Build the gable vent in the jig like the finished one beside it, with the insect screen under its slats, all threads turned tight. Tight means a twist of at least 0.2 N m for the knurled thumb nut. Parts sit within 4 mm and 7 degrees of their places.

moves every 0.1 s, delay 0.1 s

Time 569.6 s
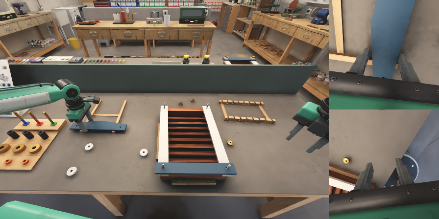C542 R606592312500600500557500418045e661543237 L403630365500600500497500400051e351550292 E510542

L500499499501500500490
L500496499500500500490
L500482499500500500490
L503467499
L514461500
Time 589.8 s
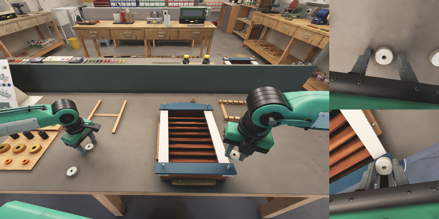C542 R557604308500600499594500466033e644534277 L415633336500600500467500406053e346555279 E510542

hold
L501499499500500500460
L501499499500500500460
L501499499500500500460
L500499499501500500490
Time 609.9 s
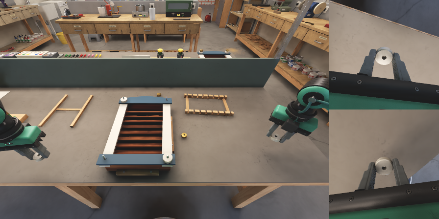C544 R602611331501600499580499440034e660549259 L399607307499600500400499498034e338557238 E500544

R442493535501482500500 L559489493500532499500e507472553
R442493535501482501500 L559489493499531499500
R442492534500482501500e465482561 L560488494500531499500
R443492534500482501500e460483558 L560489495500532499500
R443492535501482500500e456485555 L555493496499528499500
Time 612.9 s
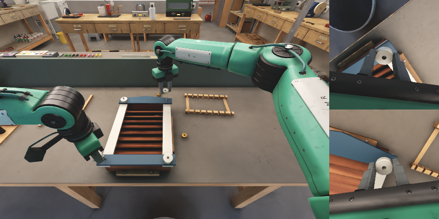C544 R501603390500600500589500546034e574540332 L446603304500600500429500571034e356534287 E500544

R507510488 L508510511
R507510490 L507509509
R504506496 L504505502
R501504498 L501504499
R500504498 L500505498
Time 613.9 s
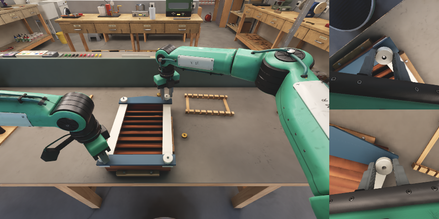C544 R503610387500600500589500546034e578542332 L448610307500600500429500571034e358536291 E500544

hold
R501505499 L501504499
R501510499 L501509499
R501511499 L501511499
R501507499500500501515e498503501 L501508499500500500515
R501503499 L501504499
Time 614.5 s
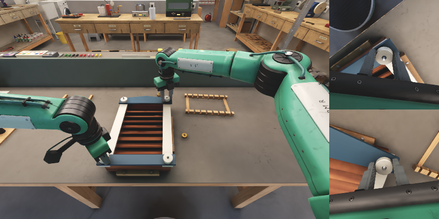C544 R503613387500600500589500546034e577544332 L448613307500600500429500571034e359538292 E500544

hold
hold
hold
hold
R501496499 L501496499
R501480499 L501481499
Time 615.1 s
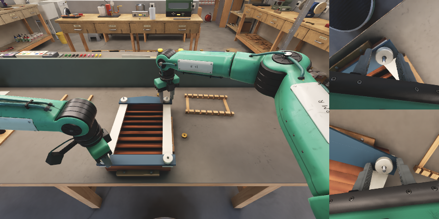C544 R503614387500600500589500546049e577544332 L448614307500600500429500571049e359539292 E500544

R504464498500501500500 L502465501500498500497
R519462497500504500500 L507462513500488501500
R538474497500507500500 L514470528499475501496e517479514
R556489499500510500500 L521483544498461501500e526482525
R566500499500512500500 L525494554498453501500e530487530
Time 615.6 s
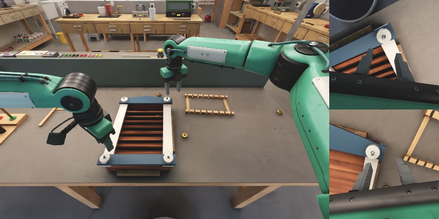C544 R513600387500600500592500539049e585537330 L451599316500600499414500551044e362531294 E500544

R570504498500513500500 L525499556498449501500e534492532
R570504496500514500497 L524500555498448501500e534494530
R569503496500514500500 L524499555498448500500e534495528
R569504496500514500500 L524499556499449500500e535498527
R569505497500513500500 L524499557499449499500e535499525
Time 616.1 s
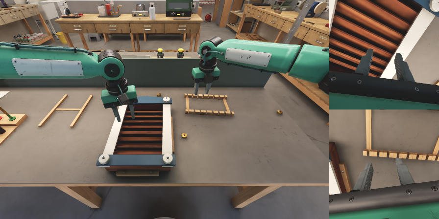C544 R549603385500600500599500516046e611537320 L464599345502600494407500462044e378526308 E500544

R569504497499513500500 L525500557499449499500e536499523
R569503497499513500500 L525499557500448498500e538499522
R569504497500514500500 L524500557500448498500e539502521
R569504496500514499500 L524500558501448498500e541503520
R568504496500513499500 L523500559501448497500e544505520
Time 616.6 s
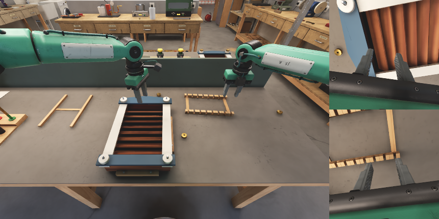C544 R585605384499600500600501491046e631540306 L476599375509600497475499403044e396525320 E500544

R568503497500513500500 L522502557501449497500e545507518
R568504497500514500500 L520506554501451497500e547510517
R568504496500514499500 L519512548502457498500
R568504496500513499500 L516517544503463499500
R567503496500513500500e508506490 L514523540503467499500
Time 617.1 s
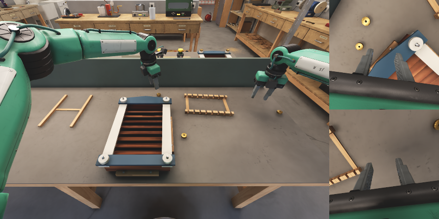C544 R621608383500600500594500467046e642543293 L488602403511599507557499418044e419528328 E500544

R567503497500513500500e504504495 L512523536502470499500
R567503497500513499500e501505499 L507515522501480499500
R562503496500513499500e499507503 L501506507
R539500496e498506503
R513498498501503499500e497501505
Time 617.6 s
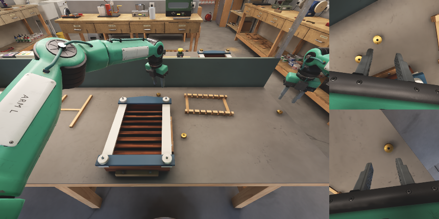C544 R655611382499600499584501446046e645546289 L492610415509599512582500443044e434537332 E500544

Re497501505
hold
hold
hold
hold
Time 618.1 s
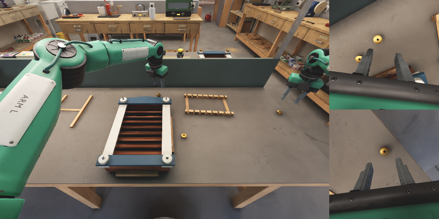C544 R656611382500600500584500446046e645547289 L492611415509599512582500443044e434538332 E500544

R497498498 L498498499
R496498498 L496499499
hold
R498498499 L498499498
hold
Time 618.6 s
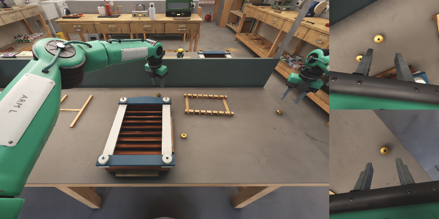C544 R655611382500600500584500446046e645547289 L491611415509599512582500443044e434537332 E500544

hold
R500521498 L497520507501500500500
R500543498 L495541515
R501552499 L496551514
R500543500 L498542508e518534502
R499527498 L499527501e513520500
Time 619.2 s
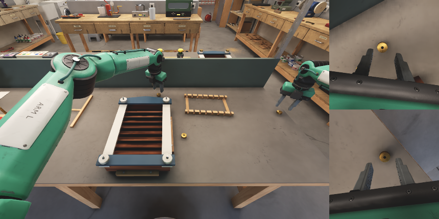C544 R656625382500600500584500446046e645552290 L490624420509599513582500443044e438549334 E500544

R498512498 L499512498
R498502498 L498503497
L498501498
hold
hold
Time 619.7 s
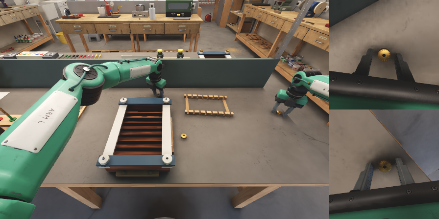C544 R656634381500600500584500446046e644556291 L490633420509599513582500443044e440554334 E500544

R499498499500500500460 L499499498500500500460
R499498499500500500460 L499498498500500499460
R499498499500500500467 L499499498501500499460
hold
L499499498500500500500
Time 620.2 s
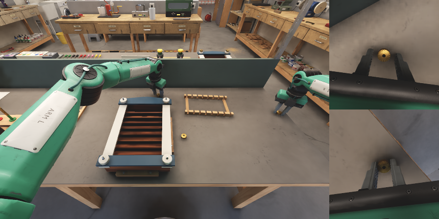C544 R656634381500600500584500446025e644556291 L490633420509599513582500443044e440554334 E500544

hold
L499498498500500500475
hold
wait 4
R499495498 L499496499
R499481498 L499482498
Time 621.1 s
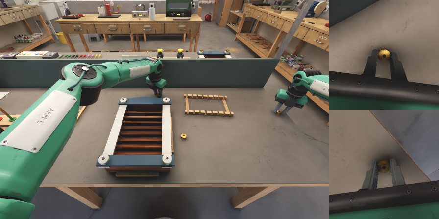C544 R656634381500600500584500446025e644556291 L490633420509599513582500443025e440554334 E500544

R497465498 L498466497500499500500
R488455494500497500500 L491456494500496500500
R477457489500493499500 L483457489500491500500e482469497
R462471482499488499500 L473467485500482500500e473466493
R449484476499483500500 L466477481499474499500e469471493
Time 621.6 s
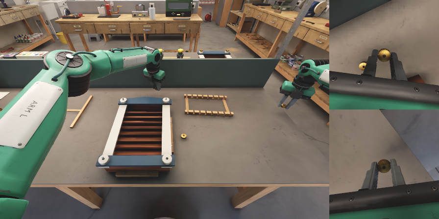C544 R649617379501600500587500451025e648549285 L486616418508599515587501451025e430538332 E500544

R442492473499481501500 L461485479499470499500e467473490
R440493473500481501500 L458487478499469499500e465478489
R439493472500480501500 L458486478499469500500e464485488
R438493472500480500500 L458486477499469500500e465488487
R439494472499480500500 L458486477500469500500e464492486
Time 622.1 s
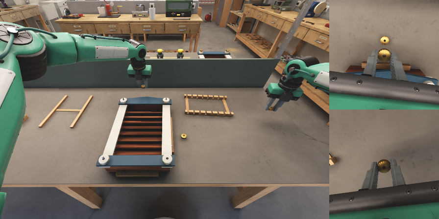C544 R623613367500600500598500480025e652548278 L468609409501599516600500497025e414528327 E500544

R439494472499480500500 L458487477500469500500
R439493473499481501500 L459487478499469499500
R438493473500481501500e492493514 L461487477499470499500e470496485
R439494472500481501500e489491518 L469494478500475500500e474502488
R438494472499480500500e486491522 L478502481500482500500e483502492
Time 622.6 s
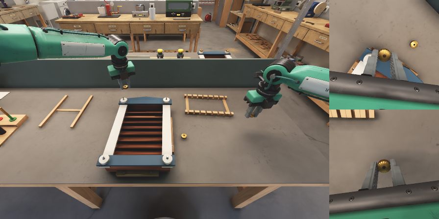C544 R592610353500600500599500515025e650545281 L447601398493599514587499550025e395522318 E500544

R439493473499480500500e482491527 L491505487499490500500
R439493473499480500500 L499504492
R440493472500481501500 L502503496
R440494472500481501500
R439493472500481501500e466489536
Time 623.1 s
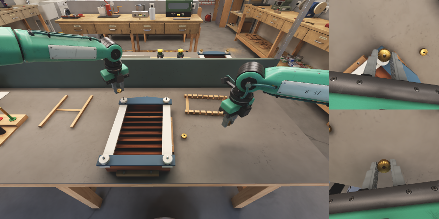C544 R561606338501600500587499549025e641540294 L442603392490599512577500564025e391522316 E500544

R439493472499480500500e461487538
R439493472500480500500e456489538
R440494472500481501500e452491536
R440493472500481501500e446492535
R440493472500481501500e443492532 L500498499501500500500
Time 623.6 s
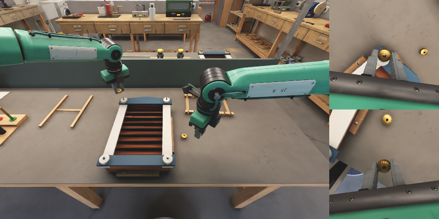C544 R530603324501600500565499576025e621534313 L443604392490599512577500564025e391522316 E500544

R440494471499480500500e439492529
R442494472499481500500
R455500476500484501500
R471506481500489501500
R489508488500494501500
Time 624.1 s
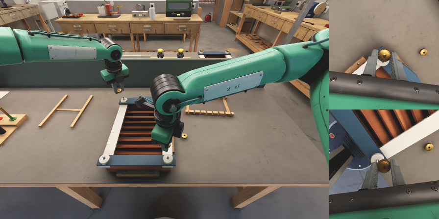C544 R501601310501600500536500593025e591530327 L443603392490599513577499564025e391522315 E500544

R500505494
R504502498
R503500499
hold
hold
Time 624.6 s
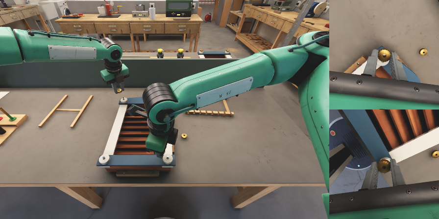C544 R499604307500600500531500595025e587532328 L443603392490599513577499564025e391522315 E500544

hold
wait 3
R502500499 L502499499
L503499499
R502500499
hold
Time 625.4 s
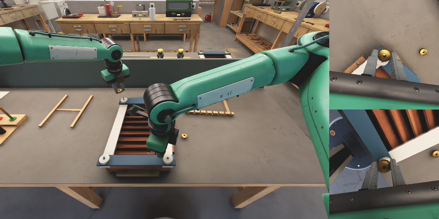C544 R499604307500600500531500595025e587532328 L443603392490599513577499564025e391522316 E500544

R501499499
R501499499
R506501497 L505499493
R513504495 L511501487
R514506494 L513502486
R511507495 L511504488499500500500
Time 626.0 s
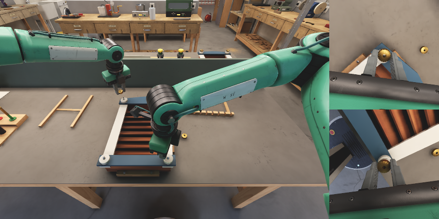C544 R502605307500600500531500595025e590533327 L445604390490599513577499564025e392521315 E500544

R505506498 L506504493
R502504499 L501504497
R500503499501499499500 L500504499
R500504498 L500505499
R500506499500500500500 L500505499
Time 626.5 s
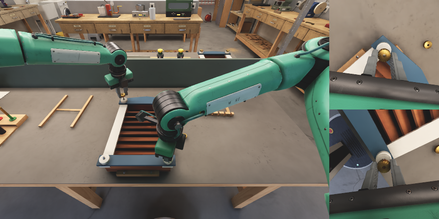C544 R504608306500600500531500595025e592535327 L448606387490599512577500564025e392522316 E500544

R501506499 L500505499
R501504499 L501503499
hold
hold
hold
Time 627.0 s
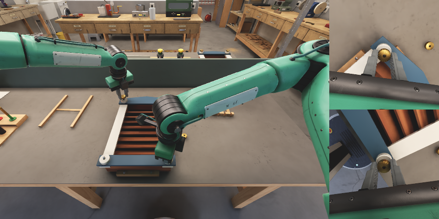C544 R504610306500600500531500595025e591536328 L448609387490599512577500564025e392523316 E500544

hold
L501501499
L501503499
L501503499
hold
hold
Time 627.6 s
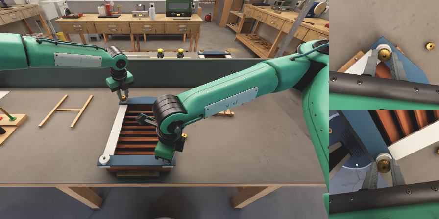C544 R504610306500600500531500595025e591536328 L448610387490599512577500564025e392524317 E500544

hold
L501499498500500500511
hold
L500499499
hold
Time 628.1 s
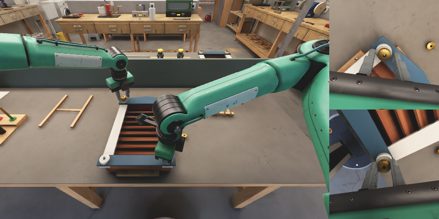C544 R504610306500600500531500595025e591536328 L448610387490599512577500564036e392524317 E500544

hold
hold
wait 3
L500500500497500497500
L500501500494500495500
L499502500492500493500e500510504
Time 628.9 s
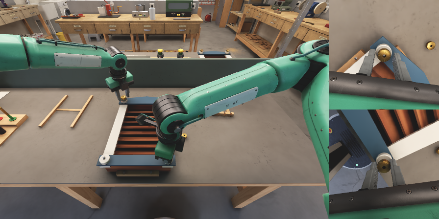C544 R504610306500600500531500595025e591536328 L447610387493599509577500564036e391525317 E500544

L500502500493500493500
L500501500495500496500
hold
L501499499500500500500
L501499498501500500464
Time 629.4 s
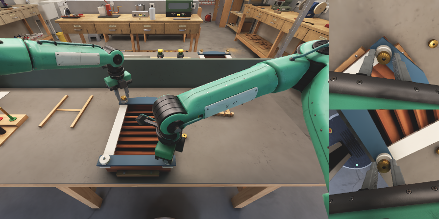C544 R504611306500600500531500595025e591537328 L447611387500600500577500564036e391528318 E500544

hold
L500499499500500500500
hold
hold
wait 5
R501502499 L500501499
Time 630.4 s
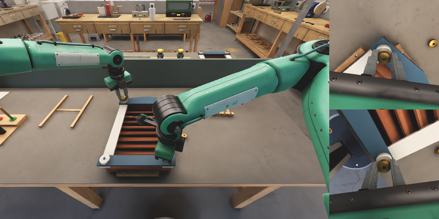C544 R504611306500600500531500595025e591537328 L447611387500600500577500564025e391528318 E500544

R501504499500504500500 L500502499500503500500
R500503499500523500500e499498500 L500502499500522500500
R500502499500544501500 L500502499500542500500
R499502499501555501500 L500502499500552500500e498511502
R499502499500558501500 L500502499500554501500
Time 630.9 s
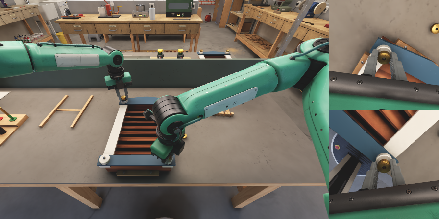C544 R504611306500600500566500575025e591536328 L447611388500600500595500530025e390530318 E500544

R499502499500559501500e498495500 L500502499500555501500e499509501
R499502499500559501500 L499502499500555500500
R499502499500559501500 L499502499500556500500e498509501
R499502499500559501500 L499502499500555500500
R499502500501559501500e498494499 L499502499500555500500e499508501
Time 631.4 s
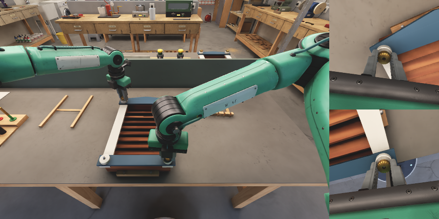C544 R504611306501600500595499470025e589532328 L447612388500600500572500430025e388535319 E500544

R498502500501559501500 L499502499501555500500
R498502500501559501500e498494499 L499502499501556500500e499507502
R498502500501559502500 L499502499500552501500
R499502501501558502500e498494498 L499502499500533501500
R499502501501554502500 L499502500501513500500
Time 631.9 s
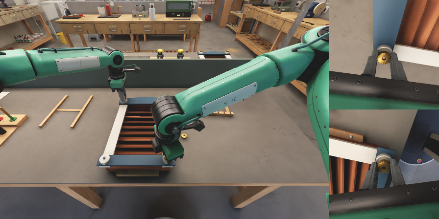C544 R503611306501600500531500405025e588529327 L447612388500600500496500400025e387537319 E500544

R499502501501535501500
R499502501501515501500
hold
hold
R499502501500523500500e498497500 L498502500500523500500
